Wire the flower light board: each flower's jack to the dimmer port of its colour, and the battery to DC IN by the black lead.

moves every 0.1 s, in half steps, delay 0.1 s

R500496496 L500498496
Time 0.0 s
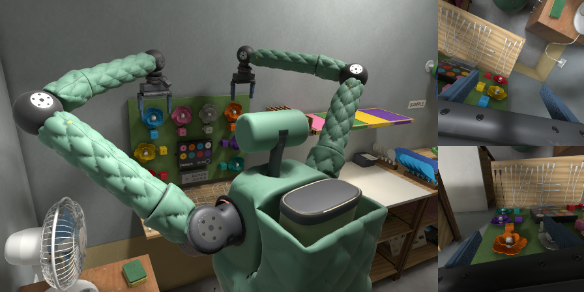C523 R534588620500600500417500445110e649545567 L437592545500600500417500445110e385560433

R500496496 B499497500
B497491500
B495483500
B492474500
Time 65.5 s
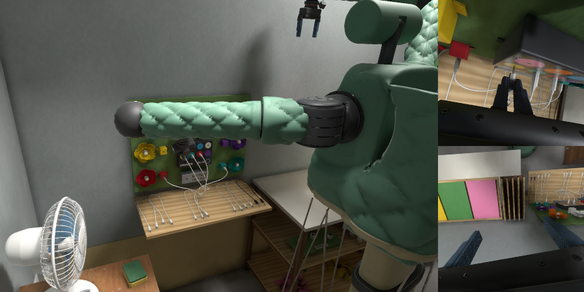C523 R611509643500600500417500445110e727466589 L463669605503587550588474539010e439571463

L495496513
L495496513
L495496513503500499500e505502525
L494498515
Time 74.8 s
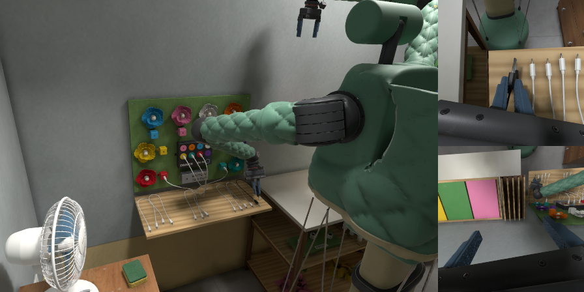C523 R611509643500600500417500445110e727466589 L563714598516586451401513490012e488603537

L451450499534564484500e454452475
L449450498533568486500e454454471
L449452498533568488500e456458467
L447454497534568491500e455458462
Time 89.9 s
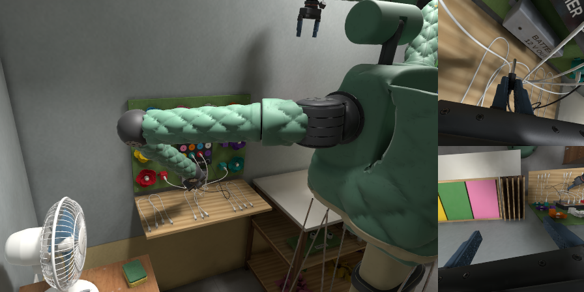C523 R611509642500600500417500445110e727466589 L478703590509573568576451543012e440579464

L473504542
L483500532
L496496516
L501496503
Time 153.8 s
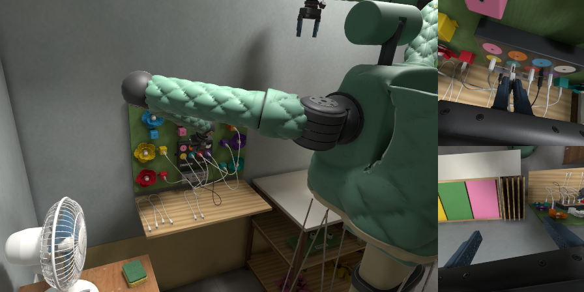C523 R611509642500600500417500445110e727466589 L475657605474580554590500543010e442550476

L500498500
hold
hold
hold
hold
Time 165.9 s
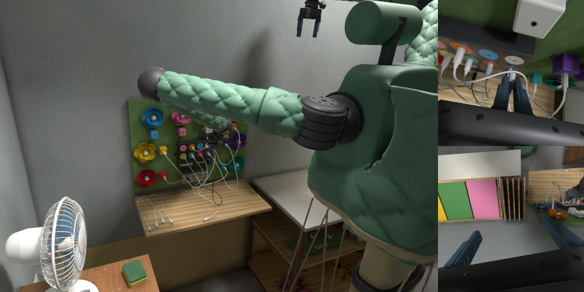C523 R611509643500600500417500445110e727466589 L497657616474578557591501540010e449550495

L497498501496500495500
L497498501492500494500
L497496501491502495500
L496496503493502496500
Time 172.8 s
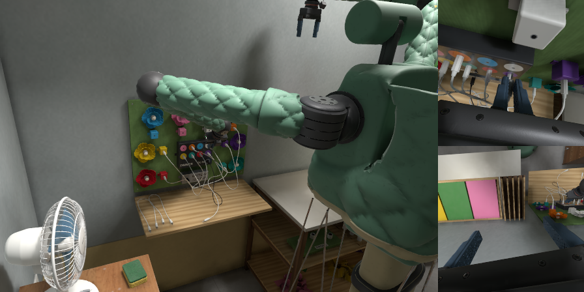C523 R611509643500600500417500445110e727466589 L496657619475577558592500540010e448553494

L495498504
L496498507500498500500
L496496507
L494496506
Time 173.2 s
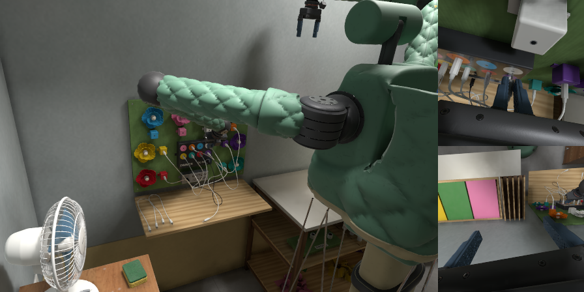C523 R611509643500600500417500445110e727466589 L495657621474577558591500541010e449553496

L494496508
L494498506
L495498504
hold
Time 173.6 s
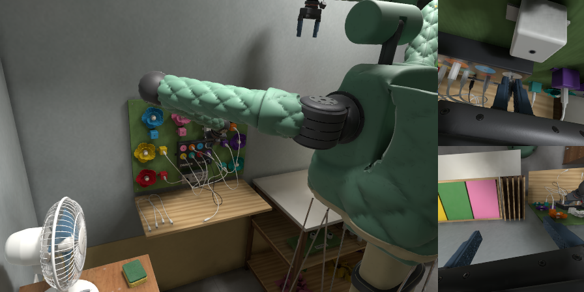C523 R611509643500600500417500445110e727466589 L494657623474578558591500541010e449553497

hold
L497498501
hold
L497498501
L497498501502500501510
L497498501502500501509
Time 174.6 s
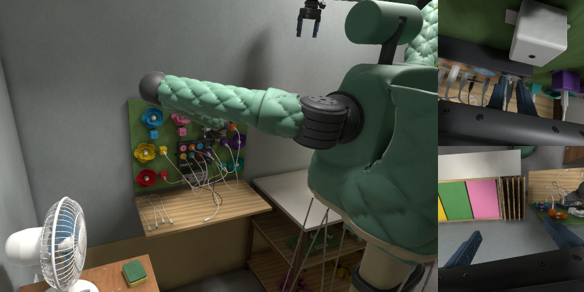C523 R611510643500600500417500445110e727466589 L494657624474577558591500541019e449553497

L511502476494500499500
L513502471495500497500e503494506
L512504470495500497500
L512502470495502497500
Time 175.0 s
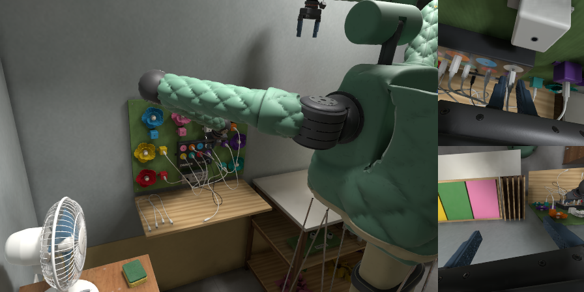C523 R611510643500600500417500445110e727466589 L496658620475580555591500541019e449552497

L511502472495502497500
L505502482496500498500
hold
hold
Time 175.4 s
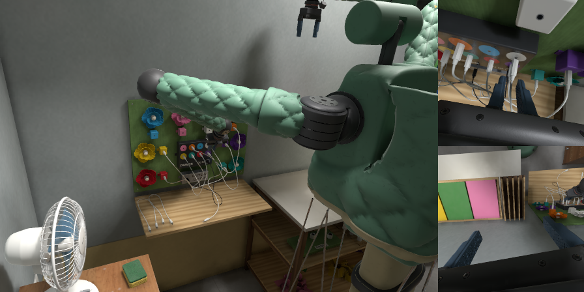C523 R611509643500600500417500445110e727466589 L497659615476582553591500541019e448551495

L501496498500500500480
hold
hold
L498498495
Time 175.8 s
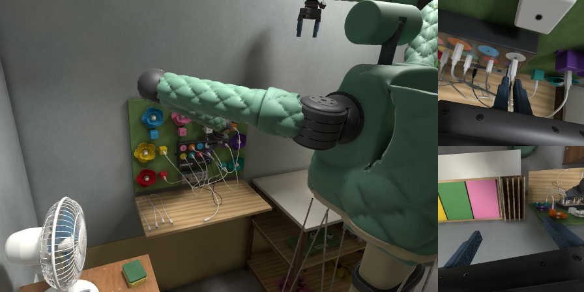C523 R611510643500600500417500445110e727466589 L498659616476582552591500541005e449551495

L497498496
L495498504
L492498511
L491498518
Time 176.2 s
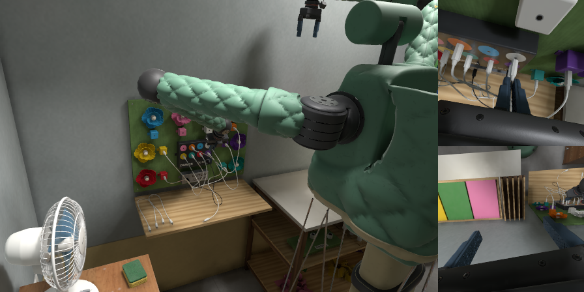C523 R611509643500600500417500445110e727466589 L497659616476582552591500540005e449551495

L489498521
L489498521
L486498522
L485498524
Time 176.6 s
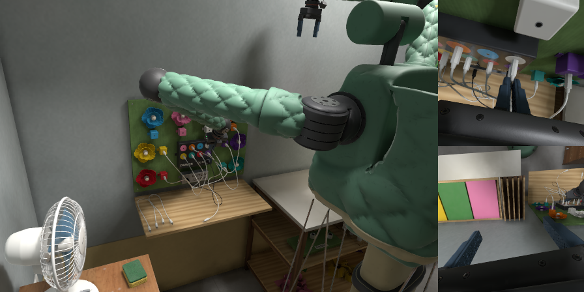C523 R612509642500600500417500445110e726466589 L497659617477583551591500541005e449550497

hold
hold
L494498511
L499498497
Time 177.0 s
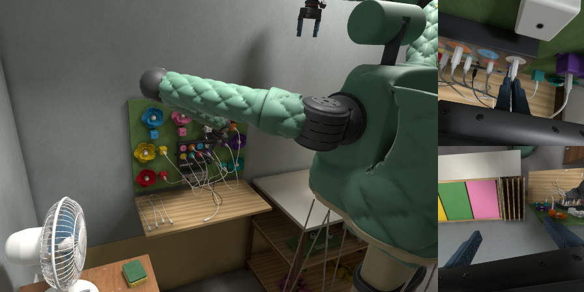C523 R611509642500600500417500445110e726466590 L497659617477583550591500541005e450550497

L503498495
hold
hold
L502496496
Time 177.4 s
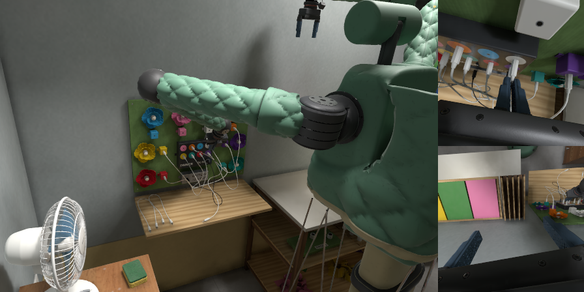C523 R611510644500600500417500445110e726466589 L497659617476582552591501541005e449551496

hold
hold
L502498496500500500517
hold
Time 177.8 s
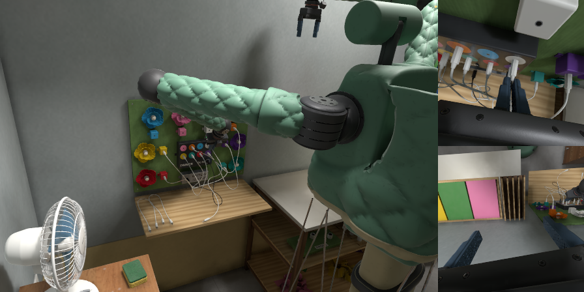C523 R612509643500600500417500445110e727466589 L497659617476582552591500541005e449551496

hold
L500496496
L499496493
L503496481
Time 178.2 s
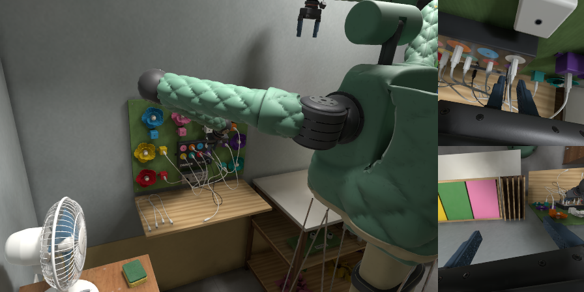C523 R611509643500600500417500445110e727466589 L497659617476582552591501541022e449551496

L510496464496494498500
L515502442485480490500
L520512425475466484504e504492509
L520524411468454479500
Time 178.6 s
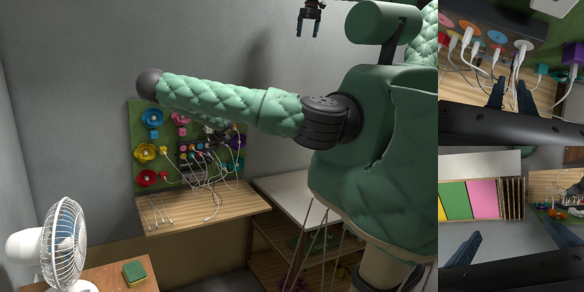C523 R611509643500600500417500445110e727466589 L499659607475587543586499550022e448550493

L520534404467448473500
L515546399470444471500
L510552401477442472500e487544473
L505558405484440475500e484548466
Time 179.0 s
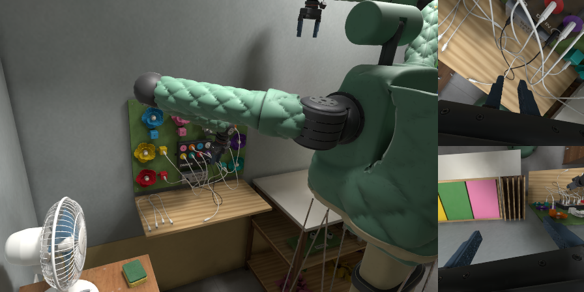C523 R612510643500600500417500445110e727467589 L503666590481597517564499576026e446553490

L504564409492440482500e487554461
L502574412496438491500
L497574421498436499500
L491576432501438512500
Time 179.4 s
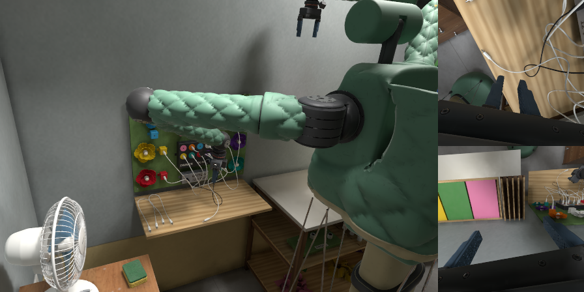C523 R611509642500600500417500445110e727466589 L503683568490599502518500598026e443564480

L488580437499438522500
L489576449495442531500e518558542
L485578456489442537500e528562563
L483572464485444540500e536562576
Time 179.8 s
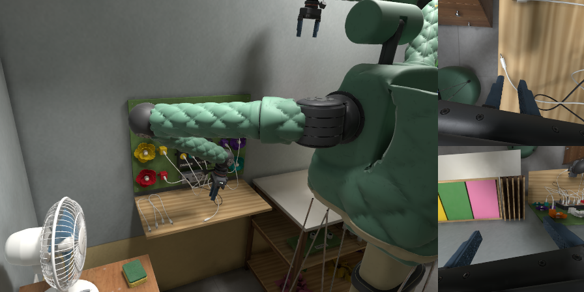C523 R611509642500600500417500445110e727466589 L500701555473596491471500596026e444577480

L483562473482450538500
L485550481480458533500
L491538486481466526500
L496524491488478518500
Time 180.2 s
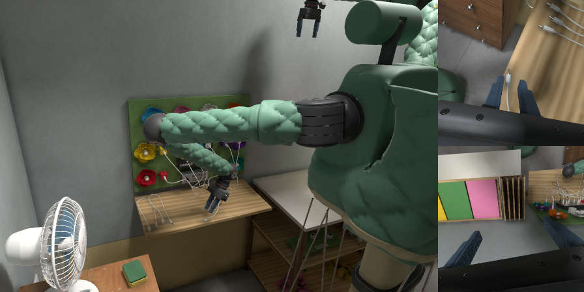C523 R611510643500600500417500445110e727466589 L497714551456584467439500580026e451589494

L497516494493488510500
L497508496496494503500
hold
hold
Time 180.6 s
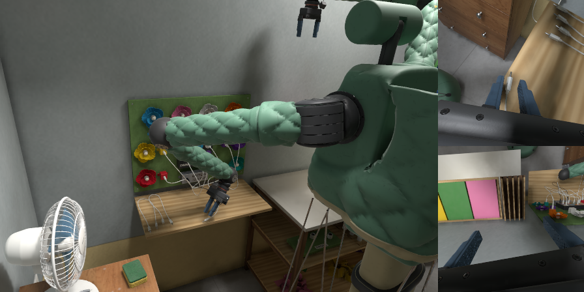C523 R611509643500600500417500445110e727466589 L496718550455579458433500574026e455594499

hold
L498510499
L498524499
L501530498502500501500
L501530498
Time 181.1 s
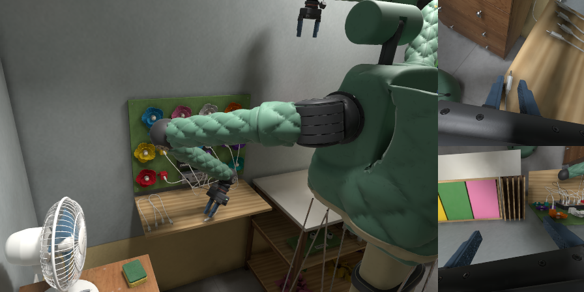C523 R612509643500600500417500445110e727466589 L496720550455579458433500574026e456596500

L502522496e513514514
L499510497
L498502499
hold
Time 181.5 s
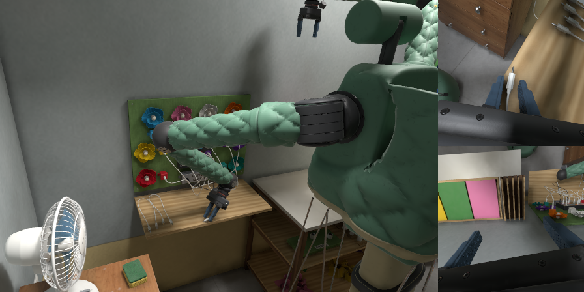C523 R611509643500600500417500445110e727466589 L496725550454579459433500574026e458599501

hold
L499498497500502500474
hold
hold
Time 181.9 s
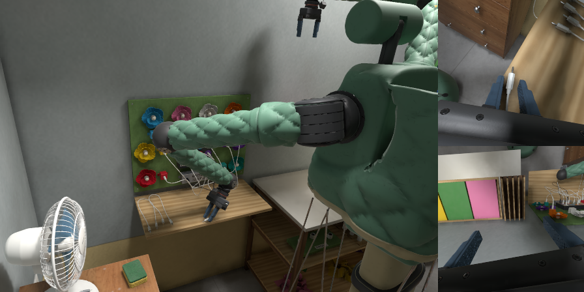C523 R611509643500600500417500445110e727466589 L496726550454579459433500575026e458599501

hold
hold
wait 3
L502482501500506500500
L503462504500514500500
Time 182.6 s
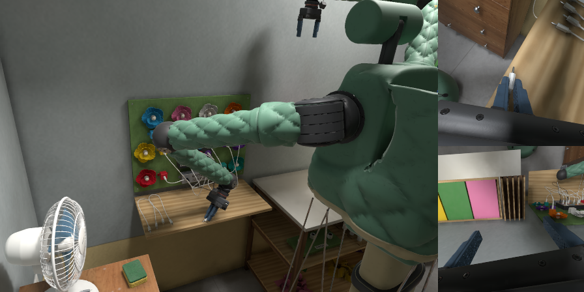C523 R611509643500600500417500445110e727466589 L496726550454579459433500575010e458599501

L506436510500528500500
L509414516500540500500e491436518
L512394529500548500500e493418526
L512384536500552500500
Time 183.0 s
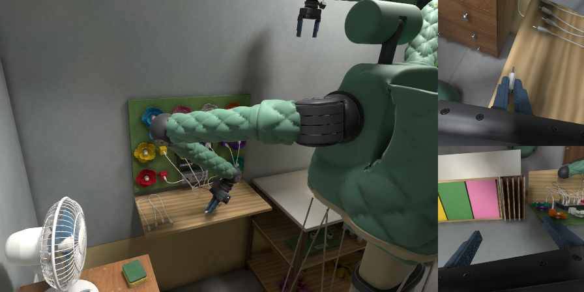C523 R611509643500600500417500445110e727466589 L497716552448579467446500584010e456589503

L511380542499552502500e486432497
L508382548499552502500e486444488
L507386551500552500500
L506386557500554500500
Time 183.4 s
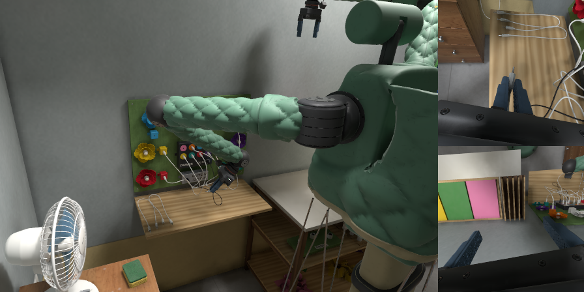C523 R612510643500600500417500445110e727466589 L500688562439579492487500599010e452572502

L505392562500554500500
L505396566500554500500e501408498
L502400572500556500500
L500406577502558501500
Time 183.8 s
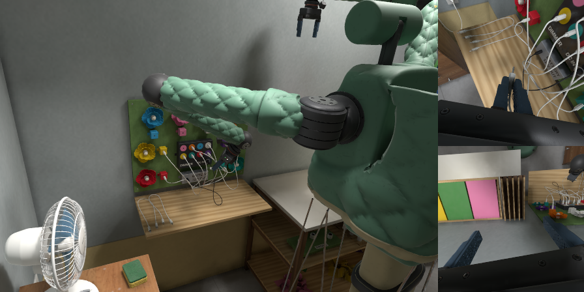C523 R611509643500600500417500445110e727466589 L501664577441579518529500596010e451552501

L497410582502560501500e485466460
L493418585500560500500e485480460
L488430586500560500500e494468474
L489442585503556499500e500466487
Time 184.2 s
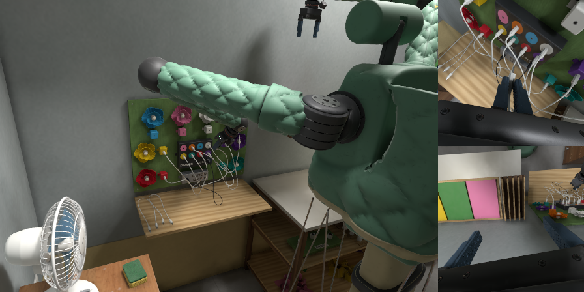C523 R612509643500600500417500445110e727466589 L502645595454579541568501574010e449540493

L488458578503550499500e503474495
L488474561500538500500
L490486544500522500500
L491492529501510498500
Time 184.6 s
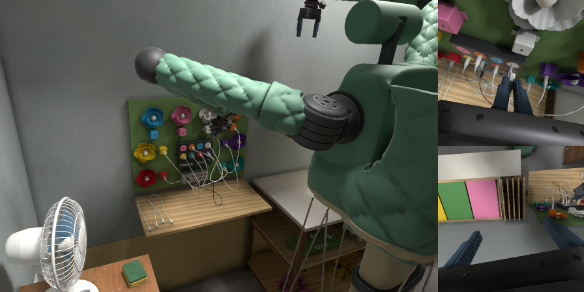C523 R611509643500600500417500445110e727466589 L499636611470578555588501547010e449533491

L496498512
hold
hold
hold
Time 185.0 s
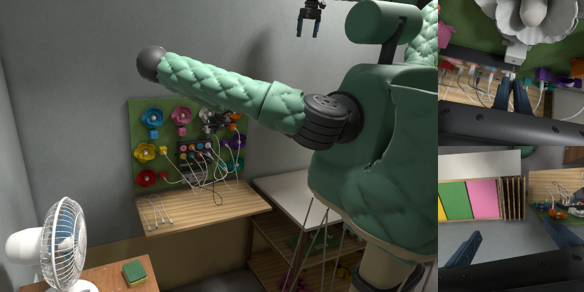C523 R611510643500600500417500445110e727466589 L498635617475578557592500540010e450532492

hold
hold
hold
hold
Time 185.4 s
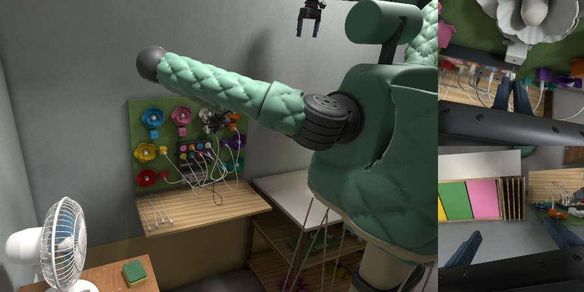C523 R611509643500600500417500445110e727466589 L498635616475578557592500540010e450532492

hold
hold
hold
L499496497
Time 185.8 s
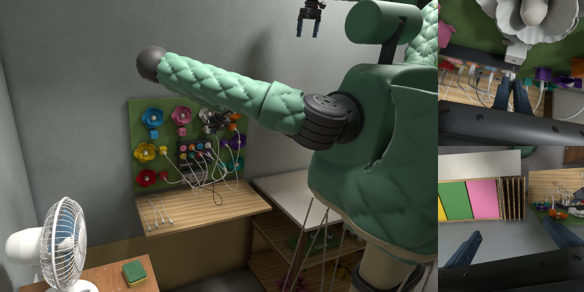C523 R611509643500600500417500445110e727466589 L498635617475578557592500540010e450532492

hold
hold
hold
L497498501502500501500
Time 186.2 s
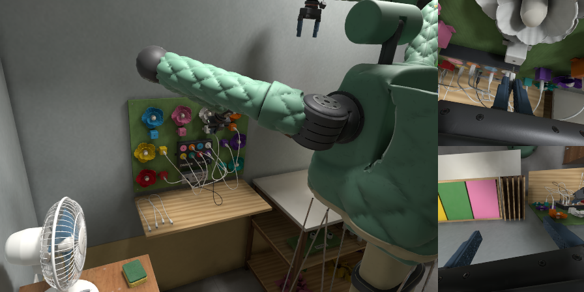C523 R611509643500600500417500445110e727466589 L498635617475578557592500540010e450532492

L494496503
L495496504
L495496504
L494498506
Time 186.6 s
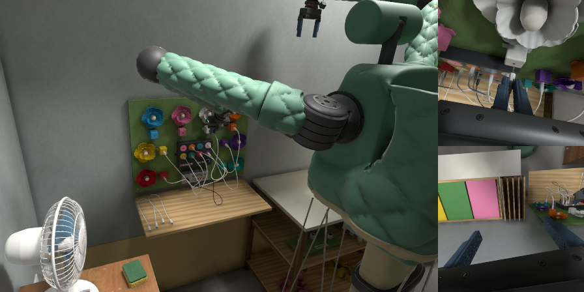C523 R611509643500600500417500445110e727466589 L497635618475578557592500540010e450532492

L494498508
L493498510
L493496512
L493496512
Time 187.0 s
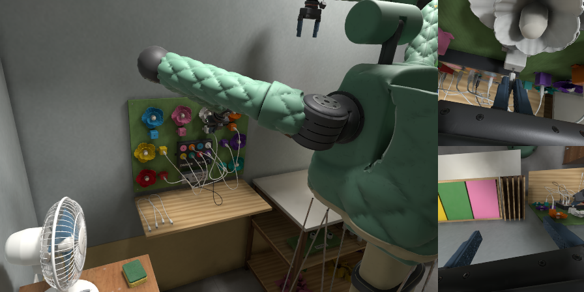C523 R611509643500600500417500445110e727466589 L496635620475578557591500540010e450533493

L493496512502500501500
L493496512
L491496516
L491496516
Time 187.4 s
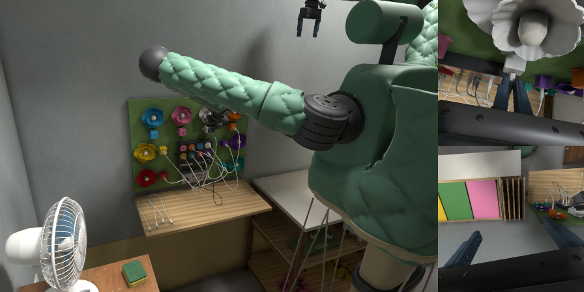C523 R611509642500600500417500445110e727466589 L495635622475579556591500541010e451532495

L493496512
hold
hold
hold
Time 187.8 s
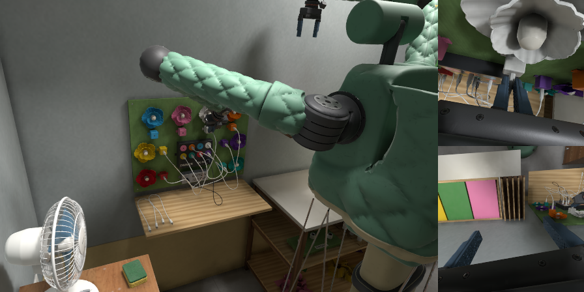C523 R611509642500600500417500445110e726466589 L495635622475579556591500540010e451532495

L498498504
L502498496
L503498495
hold
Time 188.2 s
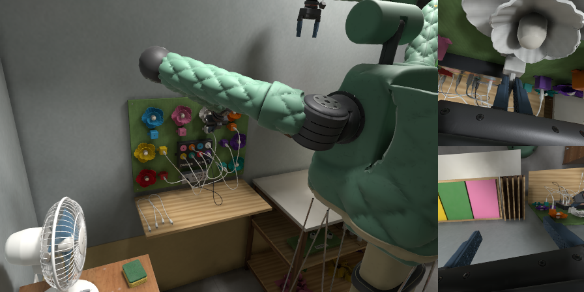C523 R611510643500600500417500445110e726466590 L495635622474578557591500541010e451533495

hold
L501494494
hold
hold
